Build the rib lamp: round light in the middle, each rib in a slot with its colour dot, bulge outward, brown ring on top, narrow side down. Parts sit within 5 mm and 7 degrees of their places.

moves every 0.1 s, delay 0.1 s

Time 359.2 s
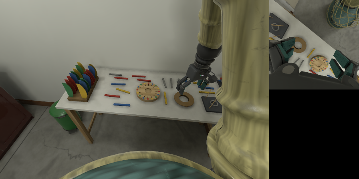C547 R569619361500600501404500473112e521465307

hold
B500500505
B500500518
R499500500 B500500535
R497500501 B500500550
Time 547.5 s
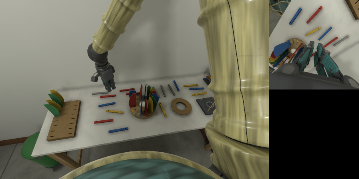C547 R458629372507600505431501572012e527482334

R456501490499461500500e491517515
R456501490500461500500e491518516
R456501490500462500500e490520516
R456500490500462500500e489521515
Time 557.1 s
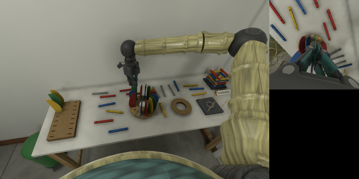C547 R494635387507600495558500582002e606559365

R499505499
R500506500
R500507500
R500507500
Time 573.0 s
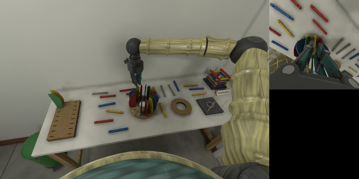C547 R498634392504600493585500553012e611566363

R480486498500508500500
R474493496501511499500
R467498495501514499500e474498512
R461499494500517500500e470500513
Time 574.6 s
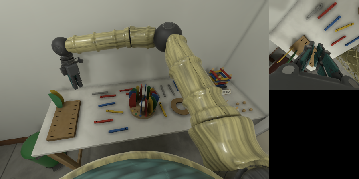C547 R407629378497600491566495425012e532558376

R445500493501524501500e450501488
R452501494500521501500e456500487
R460504494500518501500e463502488
R466506495501515501500e468504489
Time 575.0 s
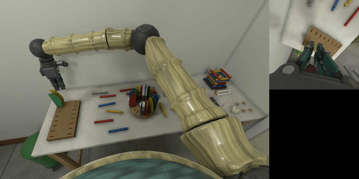C547 R384629374494599492537494407012e509558370

R473509497501512501500e474506491
R479510498500510500500e481507492
R487508499500507500500e487505495
R492505499e494503497
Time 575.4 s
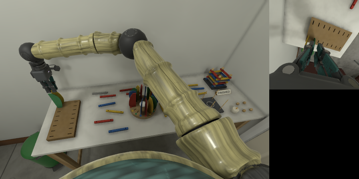C547 R372633372493599492520494402012e496560365

R497501500501501501500e499502500
R499500500e501500500
hold
hold
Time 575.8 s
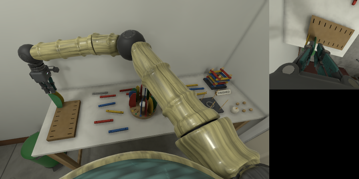C547 R371634372493600493518495402012e494561365

hold
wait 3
R501500500
hold
hold
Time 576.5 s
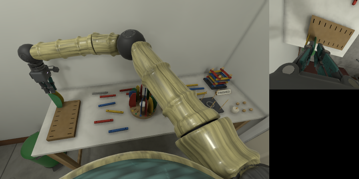C547 R371634372492599493518495402012e495561365

R500500500
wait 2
R500500499
R499502498
R499506497
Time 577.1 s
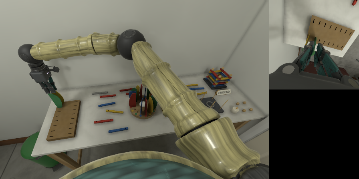C547 R371634372492599493518495402012e495561365

R500510498
R500514499
R500516499
R500513499e500509501
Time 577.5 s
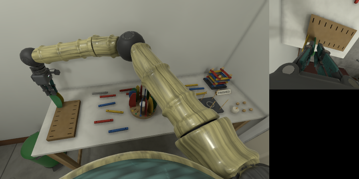C547 R371640371493600493518495402012e494563365

R500507499
R501503500
hold
hold
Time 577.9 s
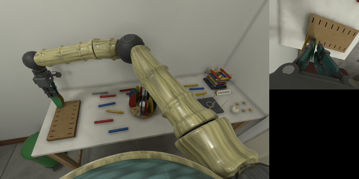C547 R371642371492599493518495402012e494565365

hold
R500499500500500500488
hold
hold
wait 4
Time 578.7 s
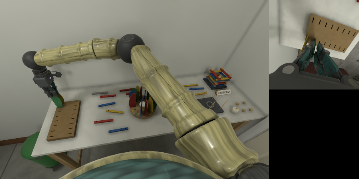C547 R371642371492599493518495402004e494565365

hold
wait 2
R500496500
R500490500
R500481500
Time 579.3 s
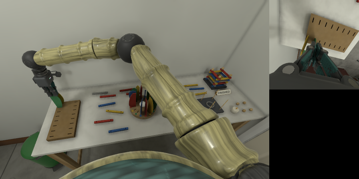C547 R371641371492599493518495402003e494564365

R501473501500501500500e503488500
R506464501500504500500e510483502
R511456501500506500500e514474502
R517448500500509500500e520467502
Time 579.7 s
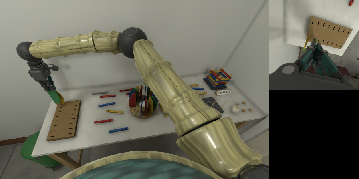C547 R373628372492599494514495401003e496559365

R523446499500513500500e526466503
R530452499500516500500e532466504
R536461498500519499500e537469504
R543471497500523499500e543471504
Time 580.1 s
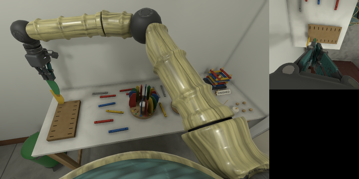C547 R384607371491599497493496400003e508544367

R548479495500526500500e548474504
R555488494500529500500e554475503
R562495493500532499500e557476500
R566499492500534499500e560476497
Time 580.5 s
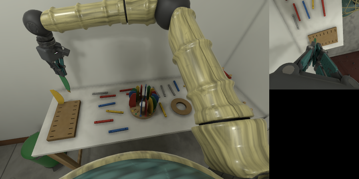C547 R406599369490599502454497411003e529532368

R568501492500536499500e560478494
R570500492499537499500e560478490
R570500491499537499500e559480487
R570500491500537499500e558481484
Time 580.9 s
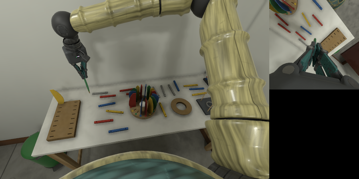C547 R439598366493600507412497453003e562519364

R569501491500537498500e556484482
R567501492499535498500e554487480
R563500492499534499500e552490479
R558500493499531499500e548493479
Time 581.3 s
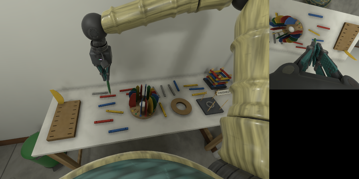C547 R468598363498600509400498505003e587513356

R552501493499528498500e542496481
R545503494499524498500e536499483
R539507495500521498500e531501485
R533515496500518499500e525506490
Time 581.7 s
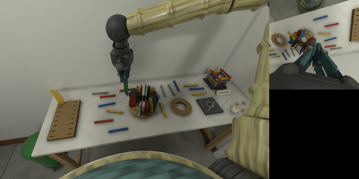C547 R487599361502600508407499537003e601513350

R526523496500514499500e519509495
R519533497500510499500e511512501
R514541498500508499500e505516507
R508545499500505500500e499517511
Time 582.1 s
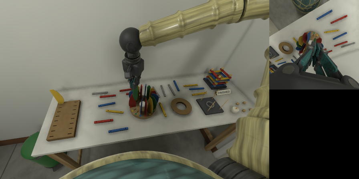C547 R497611360505600507416500555003e609516347

R503545499e494517513
R500539499e492515512
R499530499e494513510
R500520499
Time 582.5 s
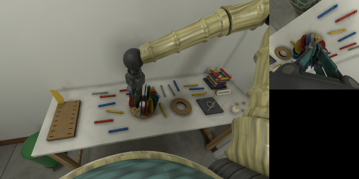C547 R499630359505600507418500557003e607525354

R500512500
hold
hold
hold
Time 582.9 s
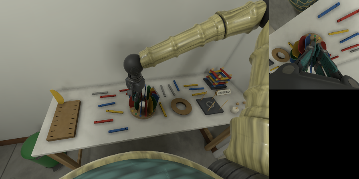C547 R499634359505600507418500557003e606526355

R500500499
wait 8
R499501499
R499503499
R500505499
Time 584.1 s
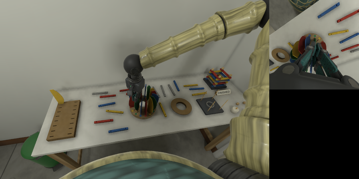C547 R499634359505600507418500557003e606526355

R500505499
R500505499
R500505500
R499505500
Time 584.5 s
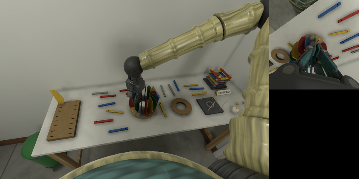C547 R499637359505600507418500557003e605527356

R499504500
R500504500
R500505499
R500507499e499506503
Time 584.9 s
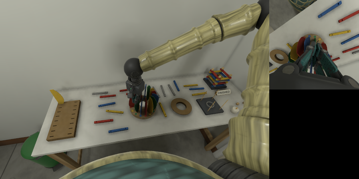C547 R499639359505600507418500557003e604528356

R499507500
R499507500
R500506500
R500504500
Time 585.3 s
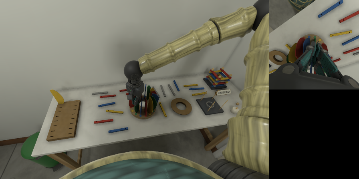C547 R499642359505600507418500557003e604530357

R500502499
R500502499
hold
hold
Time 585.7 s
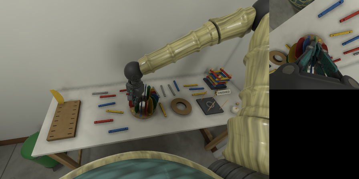C547 R499642359505600508418499557003e603530358

R500502500499500500510
R500502500499500500506
hold
hold
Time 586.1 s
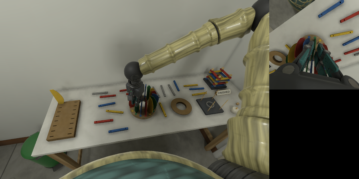C547 R499643359505600507418500557012e603530358

hold
hold
hold
hold
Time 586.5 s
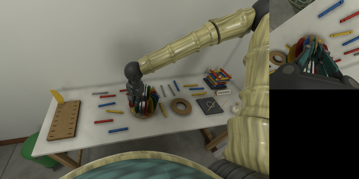C547 R499643359505600507418500557012e603530358

R499496499
R499490499
R499482500e505493495
R498476501500499500500e505491493
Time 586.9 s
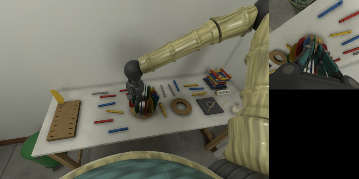C547 R499639359505600507418500557012e604528356

R493475501500496500500e500489495
R487478502500494500500e494490498
R480486504500490500500e485493504
R474494505500487500500e478496509
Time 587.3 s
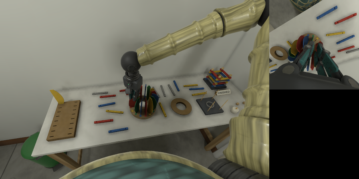C547 R495630360504600507414500551012e604525355

R467498506500483500500e471498512
R461500507500480500500e466503515
R454500508500476501500e462504516
R448500510500473501500e458505516
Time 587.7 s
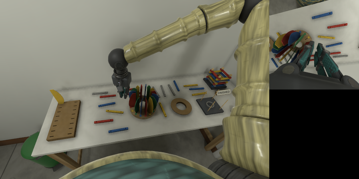C547 R479629362502600508403500526012e591524360

R441500511500469501500e452508517
R435501512500466501500e448512517
R429500513500464502500e445514515
R427501513500462502500e444520514
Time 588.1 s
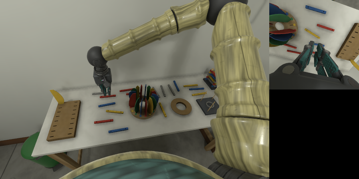C547 R453629367497600507402499478012e570528367

R426500513500461502500e443523512
R426501513500461502500e441525509
R426501513500462501500e440526505
R428500513500462501500e440528502
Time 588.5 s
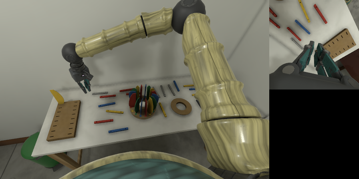C547 R421629372492600503431497428012e544537372

R432500512500464501500e443526498
R438500511500468502500e445524495
R445500510500471501500e450525493
R452501509500474501500
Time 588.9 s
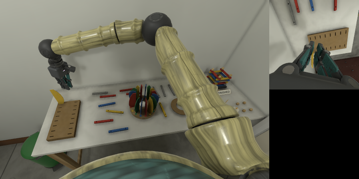C547 R389629377492600496481495402012e513551370

R459504508500478501500
R465506507500482501500
R473508505501486501500e471516491
R479509505501489501500e478516493
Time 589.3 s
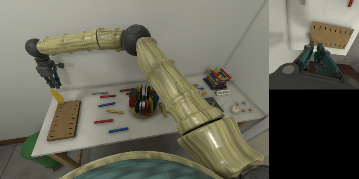C547 R374631379492599493510494401012e497559366

R486507504500493500500
R492504502501496500500
R497502501501498501500
hold
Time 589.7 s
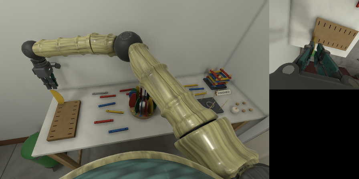C547 R369634380493599493517494402012e492562364

R501500500500500500500
hold
hold
hold
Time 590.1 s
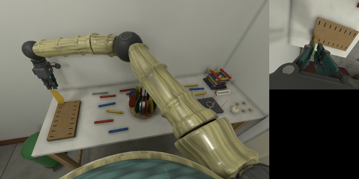C547 R369634380492599493518494402012e492562364

hold
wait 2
R499500499
R499502498
R500506498501500500500
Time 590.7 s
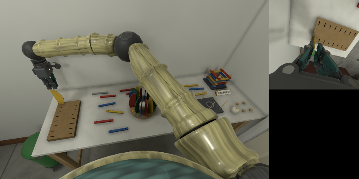C547 R369634380492599493518494402012e492562364

R500510499
R500514499
R500516499
R500513499
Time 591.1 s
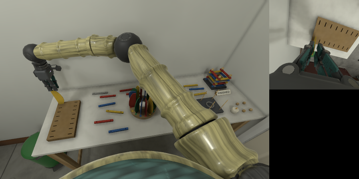C547 R369639380492600494517495402012e491564364

R500508499e501508501
Re501506501
hold
hold
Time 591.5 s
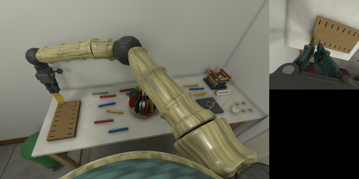C547 R369642380492600494517495402012e491566364

hold
R500500500500500500488
hold
hold
hold
